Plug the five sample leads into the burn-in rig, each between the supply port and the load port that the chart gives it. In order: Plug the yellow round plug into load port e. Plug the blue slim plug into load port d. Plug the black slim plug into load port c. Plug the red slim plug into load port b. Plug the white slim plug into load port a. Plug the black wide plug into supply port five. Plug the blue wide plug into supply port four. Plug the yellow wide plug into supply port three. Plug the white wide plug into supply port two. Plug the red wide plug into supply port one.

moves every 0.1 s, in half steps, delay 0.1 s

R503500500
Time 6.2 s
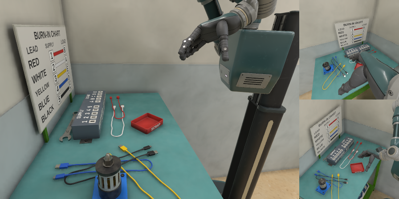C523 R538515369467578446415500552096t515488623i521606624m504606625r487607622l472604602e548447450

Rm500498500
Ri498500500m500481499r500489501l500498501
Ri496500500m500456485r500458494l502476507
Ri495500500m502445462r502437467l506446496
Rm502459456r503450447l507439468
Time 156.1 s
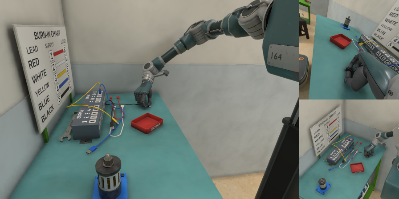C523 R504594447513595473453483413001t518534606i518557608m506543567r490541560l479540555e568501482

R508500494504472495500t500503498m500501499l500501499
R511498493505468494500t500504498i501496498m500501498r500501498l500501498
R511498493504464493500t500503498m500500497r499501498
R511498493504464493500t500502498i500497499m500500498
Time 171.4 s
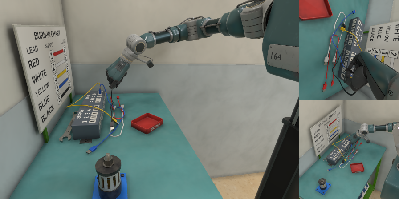C523 R463566446468579553450534420002t519534607i518557608m507546562r490543555l478542550e558499479

R468500494505530525500t501516491i503485490
R470502496508530525500t501518490i504484489
R470504493508530525500
R472504493509530523500
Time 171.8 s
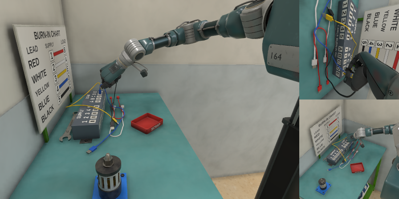C523 R456566446467570563429525435002t519534607i519557608m507546562r490543555l478542550e553503476

R474506494512530523500
R477508494512530523500
R477508494512530523500
R481510495515532523500
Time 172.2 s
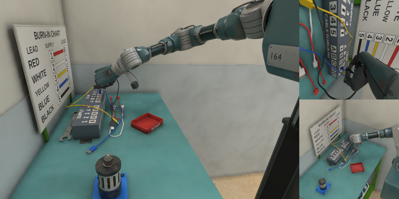C523 R449567445472559576411514456002t519534607i518557608m507546562r490543555l478542550e545513468

R484512494516530521500
R488514495516528518500
R493514496514524514500t500516491i503485490
R497516497509516511500t500513493i503487492
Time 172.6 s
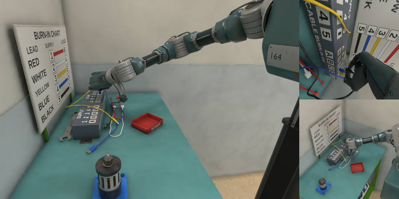C523 R446568445480548585403505474002t519534607i518557608m507546562r490543555l478542550e539519461

R501518498506510505500t500509495i502491494
Rt500508496i502492495
R503504497502500501500i502492495
hold
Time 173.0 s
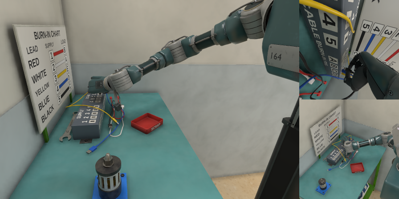C523 R445572444485543589401501483002t519534607i519557608m507546562r490543555l478542550e537523456

hold
hold
hold
hold
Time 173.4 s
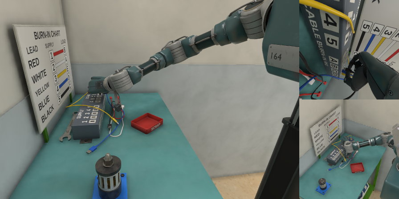C523 R445572444484543589402501483002t519534607i519557608m507546562r490543555l478542550e537523456

hold
hold
hold
R500500497500502497500
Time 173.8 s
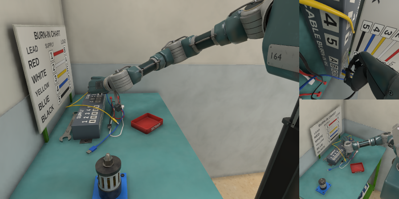C523 R445572444484543589402501482002t519534607i519557608m507546562r490543555l478542550e537523456

R497502495498502496500
R498502493
R501500496498500499500
hold
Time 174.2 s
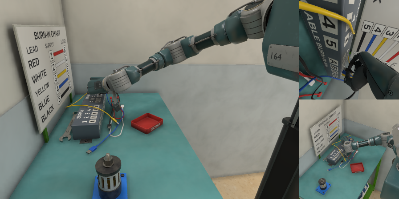C523 R444572444486544589401502483002t519534607i519557608m507546562r490543555l478542550e536524455

hold
R503498497
R503500497
R503502497
Re494496498
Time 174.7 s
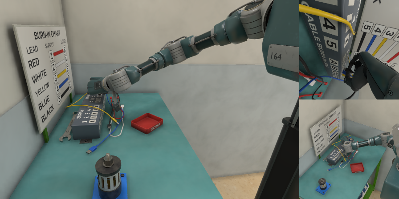C523 R445573444486544589401503483002t519534607i519557608m507546562r490543555l478542550e536524455

R501502498
R501502498
R504506498
R504504498
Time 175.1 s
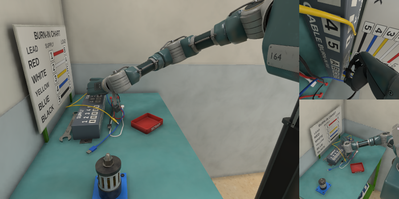C523 R444573444486544589401502483002t519534607i519557608m507546562r490543555l478542550e535523455

R503504500t500509495i501491494
Rt501511495i501489493
Rt502512494i502488492
Rt502514492i503487491
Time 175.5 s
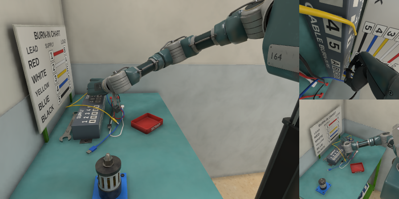C523 R444574444486544589401502483002t518534607i518557608m507546562r490543555l478542550e535523455

Rt502516491i503485490
Rt503518490i504484489
hold
R504496498
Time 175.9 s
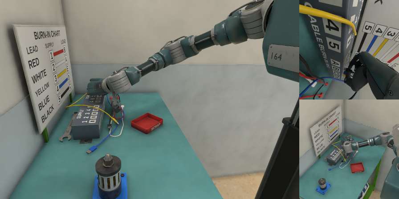C523 R444574444486544589401502483002t518534607i518557608m507546562r490543555l478542550e535523455

R501488498
R500488500
Rt501514493i503487492
R503498500t501509496i502491495
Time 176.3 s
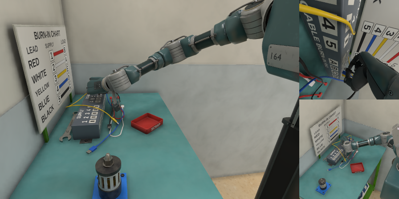C523 R444573444486544589401503483002t519534607i518556608m507546562r490543555l478542550e535523455

Rt501508496i502492495
R502500501
R503502500t500508496
R503504500
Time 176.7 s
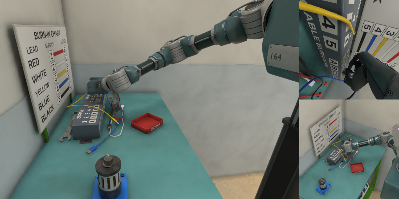C523 R444573444486544589401503483002t519534607i519556608m507546562r490543555l478542550e536523455

R501504498
R501504498
R503504497
Rt501509496i501491495
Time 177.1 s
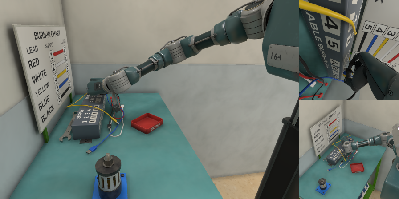C523 R444574444486544589401503484002t518534607i519557608m507546562r490543555l478542550e536523455

Rt501511494i501489493
Rt502513493i502488492
Rt503515492i503487491
Rt503516491i504485490
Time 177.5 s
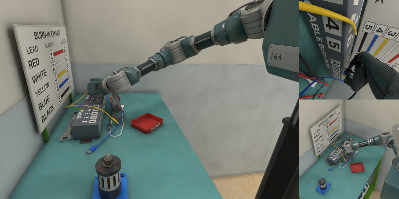C523 R444574444486544589401503484002t518534607i518556608m507546562r490543555l478542550e536524455

Rt503518490i504484489
hold
R501494498
R501488498
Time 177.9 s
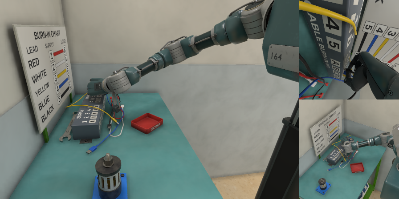C523 R444574444486544589401503483002t518534607i518556608m507546562r490543555l478542550e536523455

R500488500t502516491i503486490
R502492501t501511494i502490494
R502496501t501508496i502492496
R500498500
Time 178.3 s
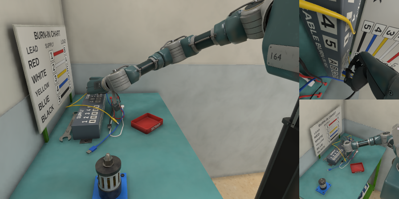C523 R444573444486544589401503483002t519534607i518556608m507546562r490543555l478542550e536523455

R501502498i502492495
R501502498
R501504498
R501504498
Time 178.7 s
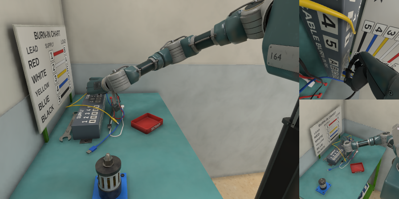C523 R444573445486544589401503484002t519534607i520556608m507546562r490543555l478542550e536523455

R503504497
R503502497
Rt501509495
Rt501511494i501490494
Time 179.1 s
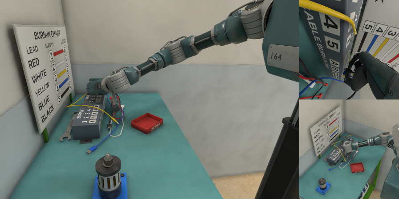C523 R444574445486544589401502484002t519534607i520556608m507546562r490543555l478542550e535524455

R503502500t501513493i501488492
Rt502515492i501487491
Rt502516491i501485490
Rt503518490i501484489
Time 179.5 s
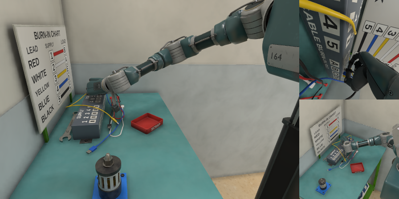C523 R444574444486544589401502483002t518534607i520556608m507546562r490543555l478542550e535524455

hold
hold
R503498500
R503496500
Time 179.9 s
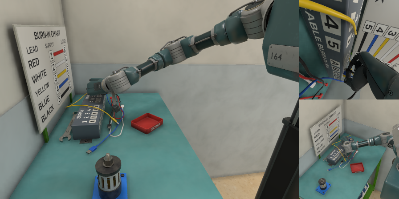C523 R444574444486544589401503483002t518534607i519556608m507546562r490543555l478542550e536524455

R501494498
R501490498t503514492i502488492
R503488500490500499500t502509495i501492495
R505490504477500499500
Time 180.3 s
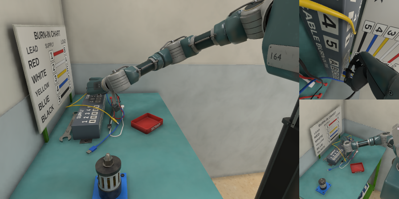C523 R444573445486545588401503483002t519534607i519556608m507546562r490543555l478542550e536523455

R506494508470500498500
R506496508467500499500
R505496509466500497500
R505496507467500496500
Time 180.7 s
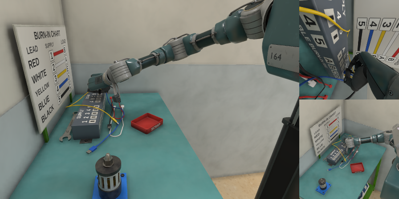C523 R444573446487563576401501483002t519534607i518556608m507546562r490543555l478542550e539521460

R505496507473500498500
R505498504480500499500
Re504488508
hold
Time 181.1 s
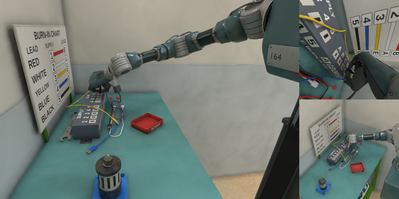C523 R445573447489576564401500483002t519534607i518556608m507546562r490543555l478542550e542518464

hold
hold
R503494497495498496500
R503492497492498494500
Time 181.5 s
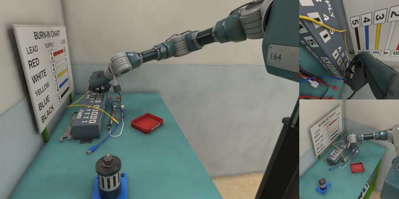C523 R445573447489577563402501483002t519534607i518556608m507546562r490543555l478542550e542516465

R501490498489496488500
R503494497486496486500
R503496497486496486500
R504496495487496487500
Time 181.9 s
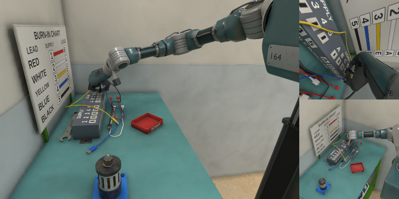C523 R445573446495582557402507480002t519534607i518556608m507546562r490543555l478542550e542515465

R504496498491496489500
R504496498494498492500
R503498500495500496500
R501498498498500499500
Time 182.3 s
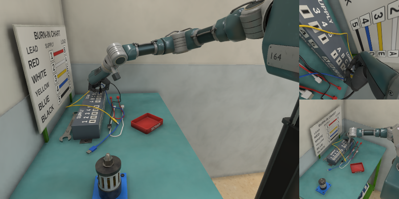C523 R446573446500586551403513478002t519534607i518556608m507546562r490543555l478542550e541514465

hold
hold
R504502495501500498500
R505508494
R504508495
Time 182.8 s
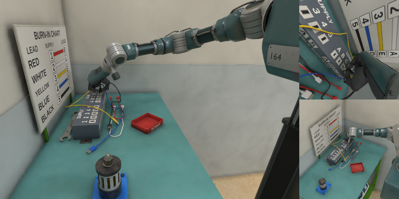C523 R446573446501586551404514478002t519534607i518556608m507546562r490543555l478542550e541514465

R503506497
R503504497t500509496
R504502495
hold
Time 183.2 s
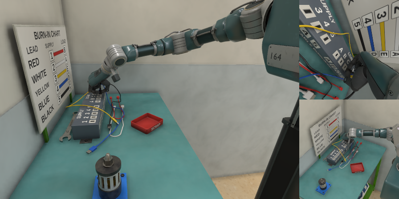C523 R446575445501586552404514478002t519534607i518556608m507546562r490543555l478542550e541514465

hold
hold
R503500497
R503502497
hold
